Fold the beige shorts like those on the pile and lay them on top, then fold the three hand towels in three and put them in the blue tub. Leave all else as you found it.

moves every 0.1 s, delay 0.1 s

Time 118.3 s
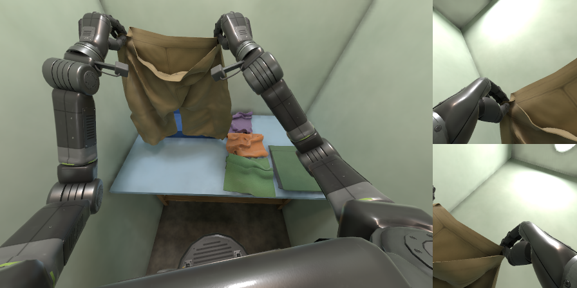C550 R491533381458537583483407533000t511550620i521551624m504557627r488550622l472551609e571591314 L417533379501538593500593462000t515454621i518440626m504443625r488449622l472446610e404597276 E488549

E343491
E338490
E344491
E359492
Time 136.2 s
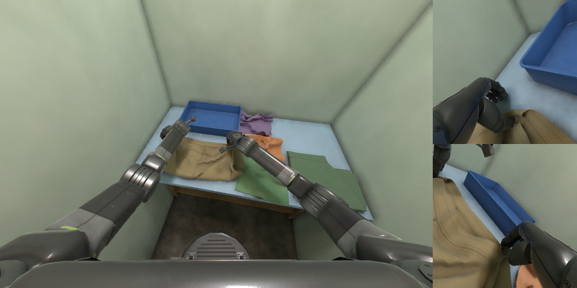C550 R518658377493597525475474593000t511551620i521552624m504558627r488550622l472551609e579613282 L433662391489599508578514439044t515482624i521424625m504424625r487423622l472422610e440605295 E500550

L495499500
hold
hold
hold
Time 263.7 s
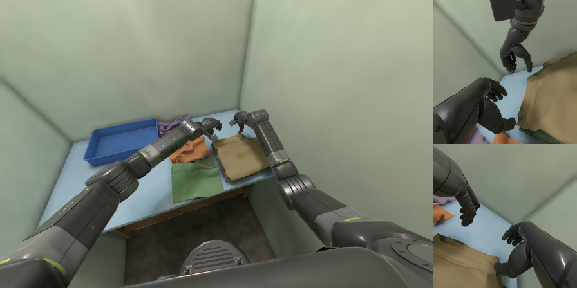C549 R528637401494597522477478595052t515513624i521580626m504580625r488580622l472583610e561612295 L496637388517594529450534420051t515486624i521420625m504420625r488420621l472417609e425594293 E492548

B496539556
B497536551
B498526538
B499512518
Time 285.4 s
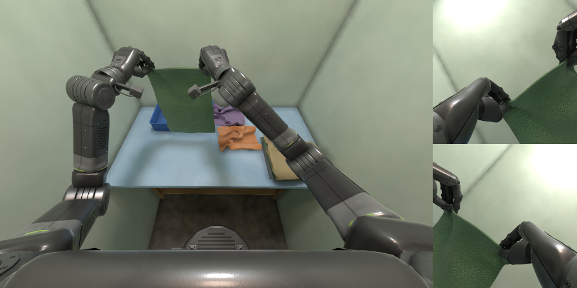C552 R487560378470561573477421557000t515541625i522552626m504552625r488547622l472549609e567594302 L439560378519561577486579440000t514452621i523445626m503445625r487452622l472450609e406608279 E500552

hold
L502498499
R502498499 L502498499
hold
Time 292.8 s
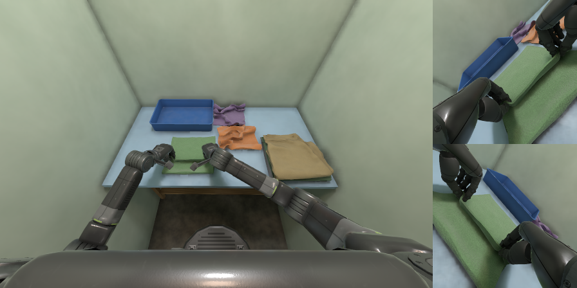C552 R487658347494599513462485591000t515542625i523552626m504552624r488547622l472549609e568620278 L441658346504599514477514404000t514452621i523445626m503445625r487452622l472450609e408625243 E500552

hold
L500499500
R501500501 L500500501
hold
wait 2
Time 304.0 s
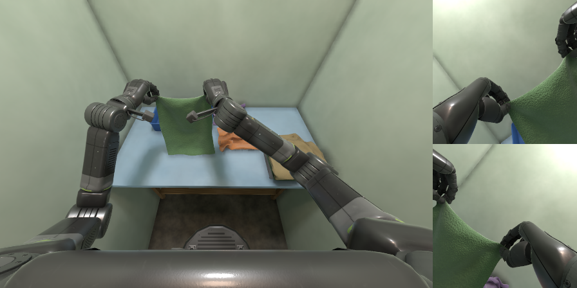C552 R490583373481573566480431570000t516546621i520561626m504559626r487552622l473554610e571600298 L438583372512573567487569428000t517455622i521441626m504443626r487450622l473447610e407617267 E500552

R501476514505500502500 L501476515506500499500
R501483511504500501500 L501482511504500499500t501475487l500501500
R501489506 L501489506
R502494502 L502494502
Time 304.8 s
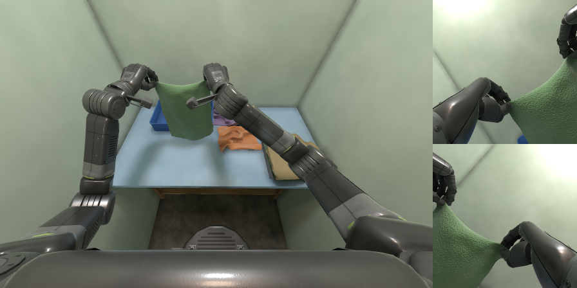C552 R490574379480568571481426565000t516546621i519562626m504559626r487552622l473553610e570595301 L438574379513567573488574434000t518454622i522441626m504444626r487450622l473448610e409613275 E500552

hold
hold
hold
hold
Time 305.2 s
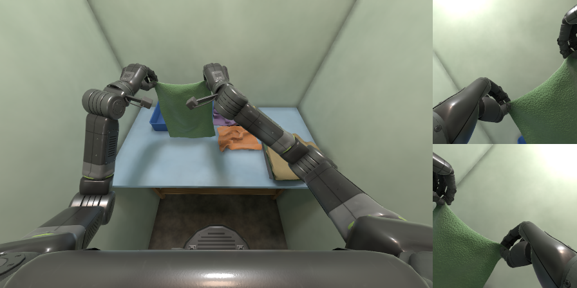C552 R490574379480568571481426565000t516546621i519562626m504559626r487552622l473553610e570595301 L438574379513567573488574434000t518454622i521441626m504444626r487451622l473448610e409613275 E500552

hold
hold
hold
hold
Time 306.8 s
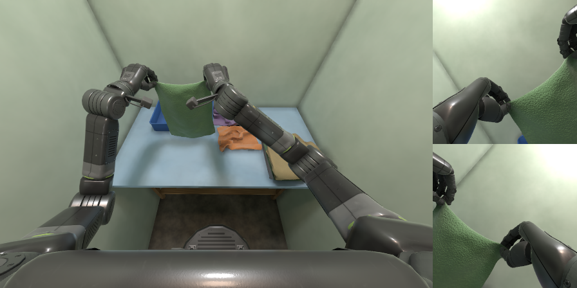C552 R490574379480568571481426565000t516546621i519562626m504559626r487552622l473553610e570595301 L438574379513567573488574434000t518454622i521441626m504444626r487451622l473448610e409613275 E500552

hold
hold
hold
hold
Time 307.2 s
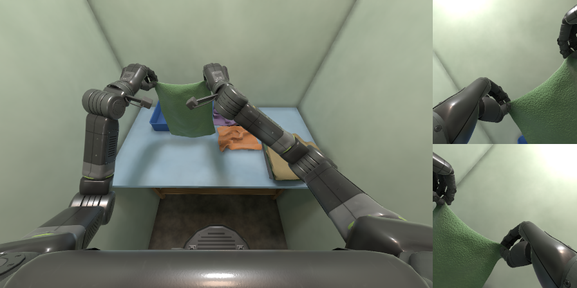C552 R490574379480568571481426565000t516546621i519562626m504559626r487552622l473553610e570595301 L438574379513567573488574434000t518454622i521441626m504444626r487451622l473448610e409613275 E500552

hold
hold
hold
hold
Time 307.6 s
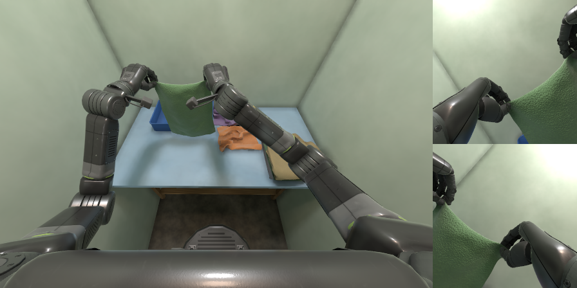C552 R490574379480568571481426565000t516546621i519562626m504559626r487552622l473553610e570595301 L438574379513567573488574434000t518454622i521441626m504444626r487451622l473448610e409613275 E500552

hold
hold
hold
hold
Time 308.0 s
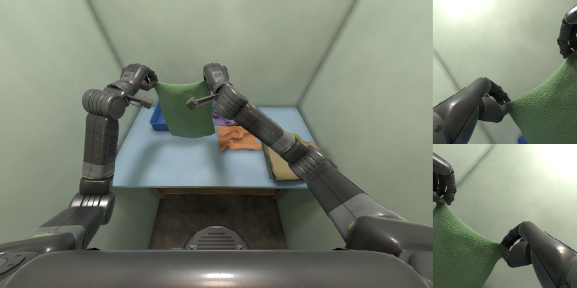C552 R490574379480568571481426565000t516546621i519562626m504559626r487552622l473553610e570595301 L438574379513567573488574434000t518454622i521441626m504444626r487451622l473448610e409613275 E500552

hold
hold
hold
hold
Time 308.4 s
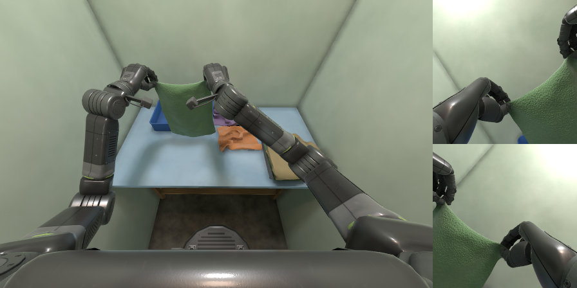C552 R490574379480568571481426565000t516546621i519562626m504559626r487552622l473553610e570595301 L438574379513567573488574434000t518454622i521441626m504444626r487451622l473448610e409613275 E500552

hold
hold
hold
hold
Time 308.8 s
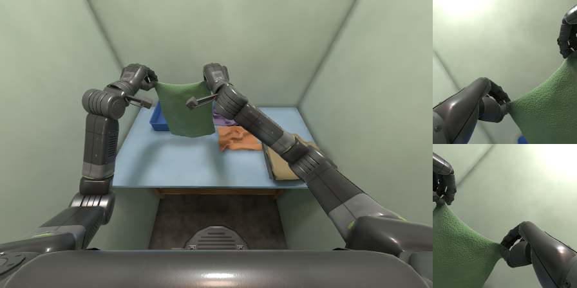C552 R490574379480568571481426565000t516546621i519562626m504559626r487552622l473553610e570595301 L438574379513567573488574434000t518454622i521441626m504444626r487451622l473448610e409613275 E500552

hold
R502506498500499501500 L500505498499499501500
R502513498499499501500 L499513497
R503522496498499500500e506508493 L499522495498500501500
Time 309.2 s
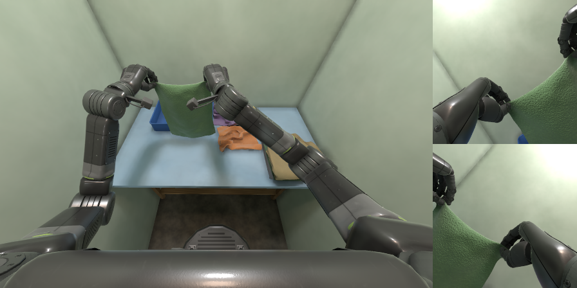C552 R490576379479568571481426565000t516546621i519562626m504559626r487552622l473553610e570596301 L438575379512568572488573433000t518454622i521441626m504444626r487451622l473448610e409613274 E500552

R502526493497500500500e506510492 L498525493498500500500
R502527487497500500500 L499526487497500500500
R501525481497500499500 L500525481497500501500
R502523475497500499500 L501523475497500501500
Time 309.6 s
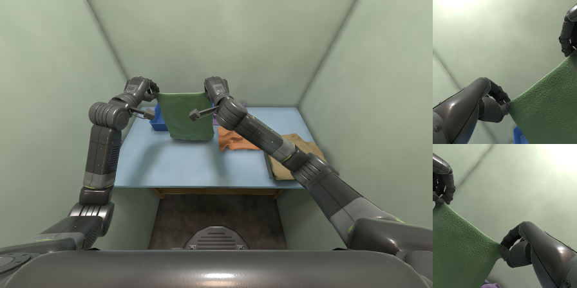C552 R491586375479570568481429568000t516546621i519562626m504559626r487552622l473553610e572600297 L437586375512571570488571430000t518454622i521441626m504444626r487451622l473448610e408617268 E500552

R502522473497500499500 L500522473497499501500
R501522473497500499500 L501521473496499501500
R501523475496500499500 L501522475496500501500
R501523477496500499500 L500522477496500501500
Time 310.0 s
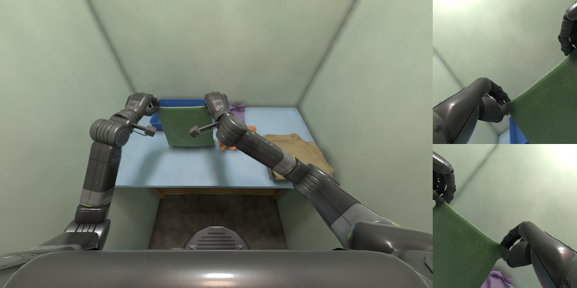C552 R491595365480573565479432570000t516546621i519562626m504559626r487552622l473553610e574606292 L437595365511574567488568427000t518454622i521441626m504444626r487451622l473448610e408621257 E500552

R501523477496500499500e505509488 L500523476495500501500
R501522476496500498500 L501522476495500501500
R501522475495500498500 L501522476495500501500
R501522475495500499500 L501522476495500501500e502505472
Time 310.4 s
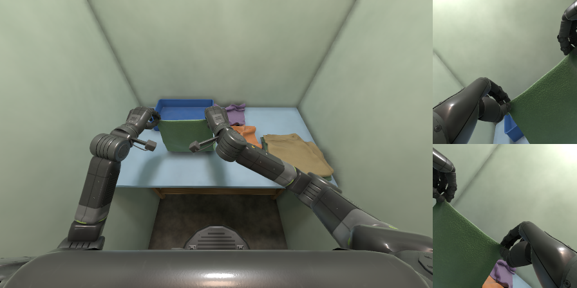C552 R491605356482577561478437574000t516546621i519562626m504559626r487552622l473553610e576611286 L437604356510578562487563423000t518454622i521441626m504444626r487451622l473448610e407624247 E500552

R501522476495500499500 L500522476495500501500
R501523476495500499500 L501522476495500501500
R501523476495500498500 L501523476495500501500
R501522476495500498500 L501522476495500501500
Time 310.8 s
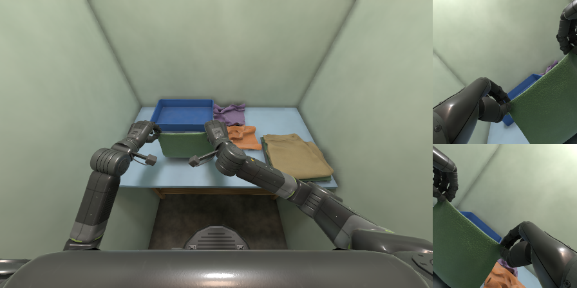C552 R491614347483582555477442578000t516546621i519561626m504559626r487552622l473553610e577615281 L437614347509582557486558419000t518454622i521441626m504444626r487451622l473448610e407625236 E500552

R501522477495500498500 L500522476494500501500
R501523476494500498500e502508487 L500522476494500501500
R501523477494500498500e502507488 L501522477494500501500
R501520479495501499500e502506489 L501520479495500501500
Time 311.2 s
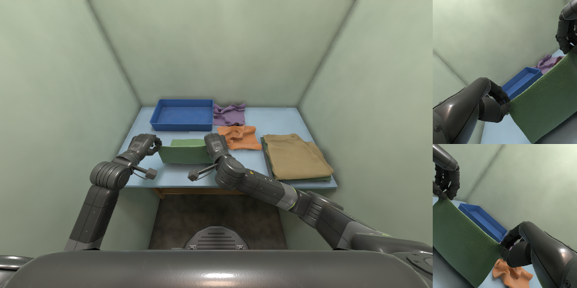C552 R491623337485586549475449582000t516546621i519561626m504559626r487552622l473553610e577619275 L437623337508586551486551415000t518454622i521441626m504444626r487451622l473448610e407625225 E500552

R501517482496500499500 L501517482495500501500
R501513487497500499500 L500513486496500501500
R501510491497500499500 L500510491497500501500
R501505495
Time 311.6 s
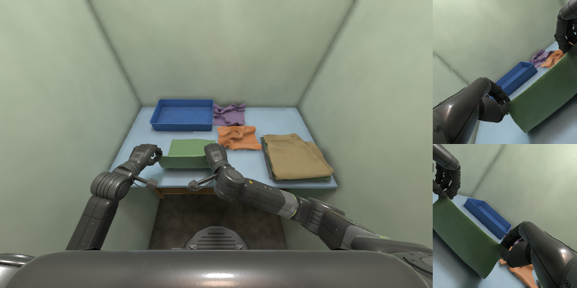C552 R491630330486588545475453585000t516545621i519561626m504559626r487552622l473553610e578621271 L437630330507589546485546413000t518454622i521441626m504444626r487451622l473448610e407624217 E500552

L501502499
L501500500
R501500501
hold
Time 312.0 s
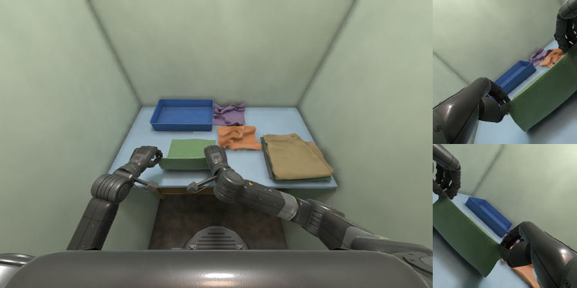C552 R491631329487589544475454585000t516545621i519561626m504559626r487552622l473553610e578622270 L437631329507589545485546412000t518454622i521441626m504444626r487451622l473448610e408623216 E500552

hold
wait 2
R501504500499500500500 L501504500499500500500
R501510499497500499500 L501510499497500500500
R501518498495501498500 L501518498495500501500
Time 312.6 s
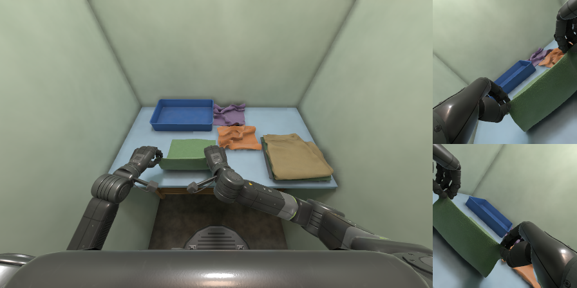C552 R491632329487589543475455586000t516545621i519561626m504559626r487552622l473553610e578622270 L437632329507589544485545412000t518454622i521441626m504444626r487451622l473448610e408623216 E500552

R500523499493501498500 L501523499493500501500
R500526501492501498500 L501525502492500501500
R501525505491500498500 L501525505491500501500
R501525508491500497500e497497507 L501525508490500502500
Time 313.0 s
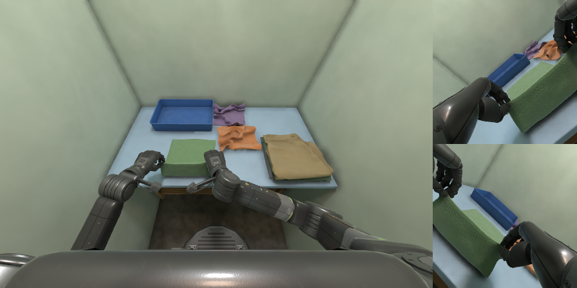C552 R491641329490593535475464590000t516545621i519561626m504559626r487552622l473553610e577623269 L437641329506593536484536408000t518454622i521441626m504444626r487451622l473448610e408624217 E500552

R501525510490500497500 L501525510490500502500
R500525511490500497500 L501524511490500502500
R500523512490500497500r500499500 L501523512490500502500
R500520512492500498500 L501520512491500502500
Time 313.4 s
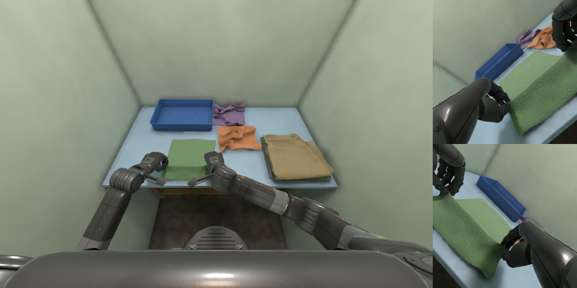C552 R491652332494597522473477594000t516545621i519561626m504559626r487552622l473553610e575622271 L437652332504597523484523404000t518454622i521441626m504444626r487451622l473448610e408625223 E500552

R501517512493500498500 L500518512492500502500
R501513510494500499500 L501513510494500501500
R501509508496500499500 L501508508496500501500
L500505504
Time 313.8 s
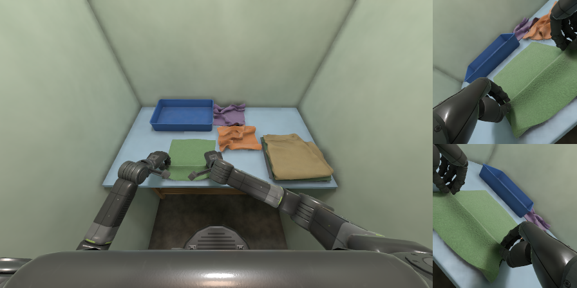C552 R491658336496599513473487595000t516545621i519561626m504559626r487551622l473553610e572621274 L437658336503599513483513402000t518454622i521441626m504444626r487451622l473448610e409626232 E500552

R501502501 L500503501
hold
hold
hold
R501499501t502518491i501481493m500491496 Lt501477488i499520492r500499500
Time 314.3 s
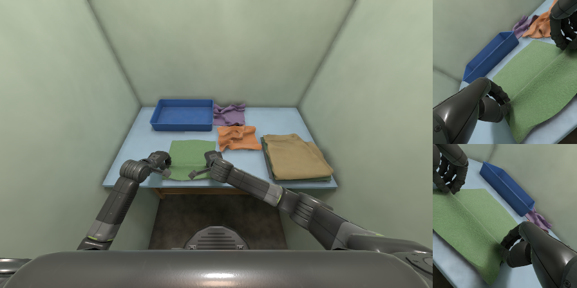C552 R491659337496599512473488595000t516545621i519561626m504559626r487551622l473553610e571621275 L437659336502599512483512402000t518454622i521441626m504444626r487451622l473448610e410626233 E500552

R501498501t502515493i501483494m500492497 L500498501t499490495i499512495m500505497r500496500l499496500
R500497502t501510496i501486495m500494497r500502500l500502500 L500497502t497505501i499504498m500500499r500493500l501495499
R500496503t499498501i500494498m501498499r500506500l500505500 L501496503t496509502i497501499m500498499r500493500l500493500
R500496503t498490502i500499499m500502499r500510500l500507500 L501496503t496514503i498498499m500494500r500492500l500494500
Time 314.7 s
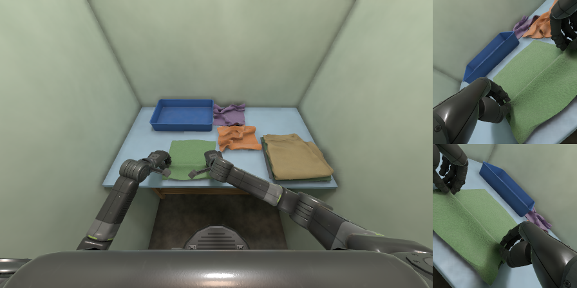C552 R491659337496599512473488595001t517544622i521561626m504559626r487552622l473554610e571621275 L437659337502599512483512402000t518456622i522441626m504444625r487446622l473445609e410626234 E500552

R500496503499499500500t498489502m500501499r500507500 L501496503t497512502i499499499r500495500l499494500
R500496503t498486502i500504500m500505500r500508500l500506500 L501496503t498511501i500495500m500493500r500493500l500493500
R500496503500500500500t499494501i500503500m500502500r500503500l500505500 L501496502t500502500i500498500m500498500r500497500l500496500
R500497502t500494500i500506500m500506500r500506500l500507500 L501497502t501503500i500494500m500495500r500494500l500494500
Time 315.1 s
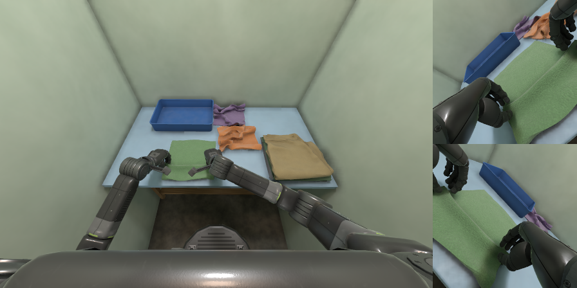C552 R491658338497599511472488595015t515531624i521561625m504562625r487562622l473562610e571620276 L437657338502599512483512402018t514471625i521439625m504438625r487438622l473437609e410626235 E500552

R500497501t500499500i500502500m500502500r500502500l500504500 L501497502t501500499i500497500m500498500r500497500
R500498502t500495500i500506500m500507500r500506500l500507500 L501498502t501505500i500494500m500494500r500494500l500493500
Rt500498500i500502500m500502500r500502500l500503500 L501498501t500502500i500498500m500498500r500498500l500498500
R501499502t500493500i500507500m500507500r500507500l500508500 L501499501t500507500i500493500m500493500r500493500l500493500
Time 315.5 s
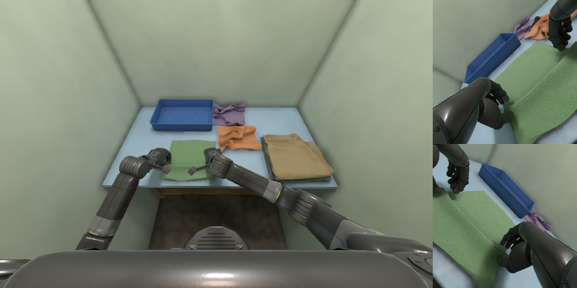C552 R490657339497599511472488595024t515527624i521566625m504567625r487567622l473569610e570620277 L437657339502599512483512402025t515473624i521433625m504433625r487433622l473430609e410626236 E500552

R501499501499500500500t500498500i500502500m500501500r500502500l500502500 L501498502499500500500t500502500i500498500m500498500r500498500l500498500
R501498502t500493500i500507500m500506500r500507500l500506500 Lt500507500i500493500m500493500r500493500l500493500
Rt500498500i500502500m500502500r500502500l500501500 L501498502t500502500i500498500m500498500r500498500l500498500
Rt501493500i500507500m500507500r500507500l500507500 Lt500508500i500493500m500493500r500493500l500493500
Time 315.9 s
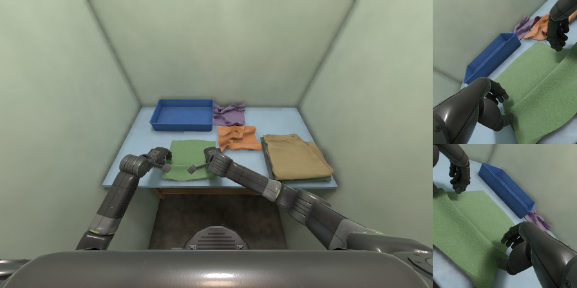C552 R490657340497599510472489595034t514522624i521572625m504571625r487572622l473574610e570620277 L437656339502599511483511402035t515478624i521428625m504428625r487427622l473425609e410626237 E500552

R500499501t501498500i500501500m500502500r500501500l500502500 L501499501t500502500i500498500m500498500r500498500l500498500
R500499501499500499500t500493500i500506500m500507500r500506500l500507499 L501499500499500500500t500507500i500493500m500493500r500493500l500493500
R500498501t500498500i500501500m500502500r500501500l500501499 L501498501t500502500i500498500m500498500r500498500l500498500
Rt500494500i500506500m500506500r500506500l500506500 Lt500505500i500495500m500495500r500495500l500495500
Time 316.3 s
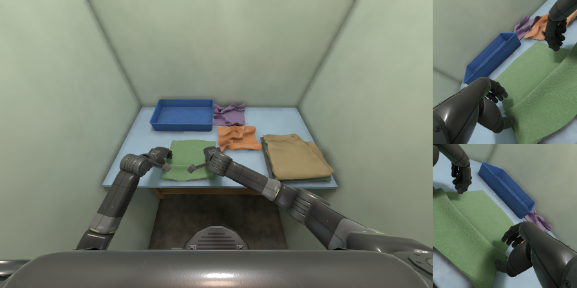C552 R490656340498599510472490596045t515517624i521576625m504577625r487577622l473580609e570619278 L437656340502599510483510402046t515483624i521422625m504422625r487422622l473419609e410626238 E500552

R501497500 L501496500
R501490500e503496505 L501490500
R501483500 L500482500
R501476500 L500477500
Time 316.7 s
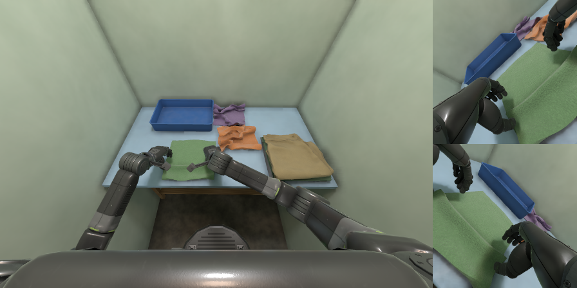C552 R490654340498599510472490596054t515513624i521581625m504581625r487582622l472584610e570619279 L438654340502599510483510402053t515487624i521419625m504419625r487418622l473416609e409626239 E500552

R501475500 L501474500
R501477500 L501477500
R501484499 L501483499
R501491499 L501491499
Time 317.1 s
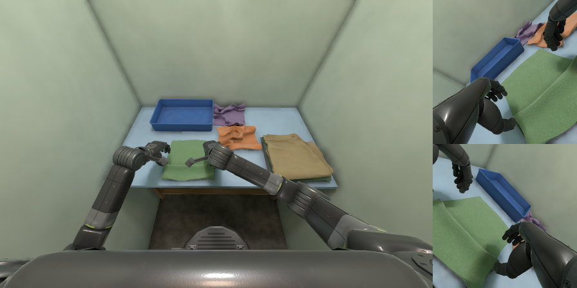C552 R490646340498600510472490596054t515513624i521581625m504582625r487582622l472584610e570617281 L437645340502599510483510402053t515487624i521419625m504419625r487418622l473416609e408625242 E500552

hold
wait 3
R500499500
R500499501 L501499501
hold
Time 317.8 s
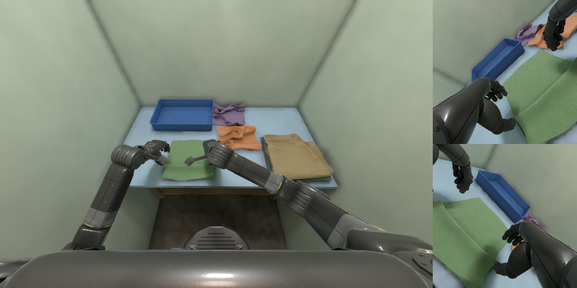C552 R490644340498600510472490596054t515513624i521581625m504582625r487582622l472584610e569616282 L437644340502599510483510402053t515487624i521419625m504419625r487418622l473416609e407625242 E500552

hold
hold
R501500502499500500500t500502500r500499500l500499500 L501501502499500501500t500499500r500501500l500502500
R501502505498500500500t500504500i500497500m500497500r500497500 L501502506498500501500t500496500i500503500m500503500r500503500
R501505510497500500500t500505500i500498500m500499500r500496500l500495500 L502505510497500501500i500502500m500501500r500504500l500504500
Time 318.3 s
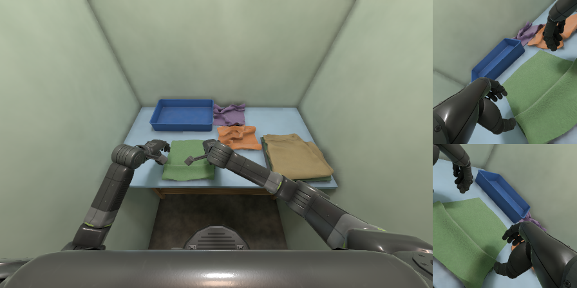C552 R490644341498600509472491596054t515513624i521581625m504582625r487582622l473584610e569616282 L437644341502600510483510402053t515487624i521419625m504419625r487418622l473416609e408625243 E500552

R501508512497500500500t501511499i500495500m500497500r500495500l500494500 L502508513497500501500t501489499i500505500m500502500r500505500l500505500
R501512512497500499500t500503500i500496500m500496500r500496500l500498500 L502512513496500501500t500497500m500504500r500504500l500504500
R501514510497500499500t500504500m500498500r500496500l500496500 L502514512497500501500t500496500m500502500r500504500l500504500
R501515508497500499500t500512498i500492499m500494499 L502515509497500501500t501487498i500508499m500506499
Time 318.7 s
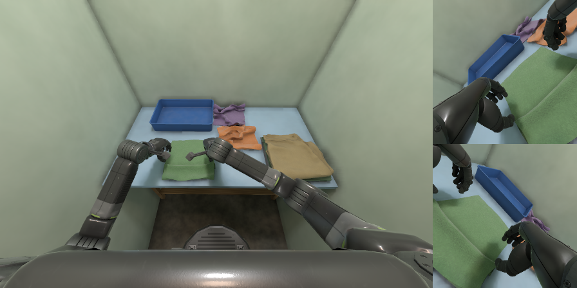C552 R490648345498600505472495596041t516521624i521577625m504578625r487577622l472579610e568615284 L438648345501600505483505402042t515479624i521423625m504421625r487424622l473422609e409625248 E500552

R502516507498500500500t500501500i500496500m500496500r500497500 L502517507498500501500t500499500i500504500m500504500r500503500l500503500
R502517505498500500500t500503500m500498500l500498500 L502517505498500500500t500499500i500501500m500501500
R502518503t500501500i500498500m500498500 L502518503498500500500t500498500i500502500m500502500
R501515501499500500500t500497501i500501500m500498500 L502514502t500503500i500500501m500502500
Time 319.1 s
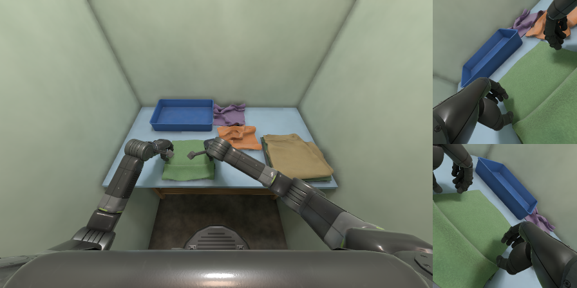C552 R490654348499600501472499596033t515525624i521572625m504574625r487573622l472576610e566615284 L438655348500600501483501401033t515475624i521428625m504426625r487427622l473425609e411625251 E500552

R501512500e500500501 L501511500i500501500
R501506500i500501500 L501505499t499505501
hold
hold
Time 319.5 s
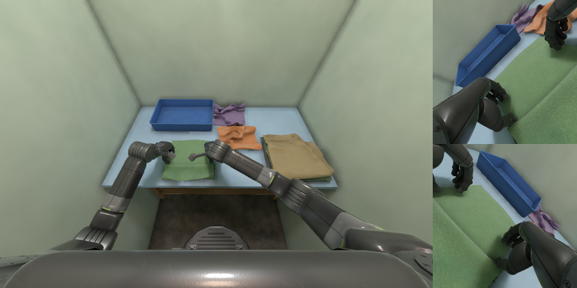C552 R490659348500600500472500596034t515523625i521572625m504572625r487573622l472575610e566615284 L438659349500600500483500401034t515477624i521429625m504428625r487427622l473425609e412625251 E500552

hold
L501499500
R501501499 L501501500
R501504499 L501503500
R501506499 L501505499
R500506499 L501505499
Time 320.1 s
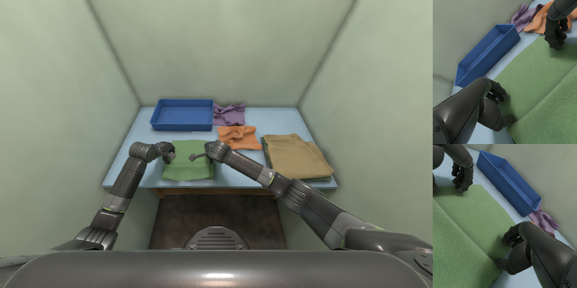C552 R490660348499600500472500596034t515522625i521572625m504572625r487573622l472575610e566616284 L438660349500600500483500401035t515479625i521429625m504428625r487427622l473425609e412625251 E500552

R500505499500500500500 L501505499
R500505499 L501505500
R501505499 L500506500
R501506499500500499500 L500506499
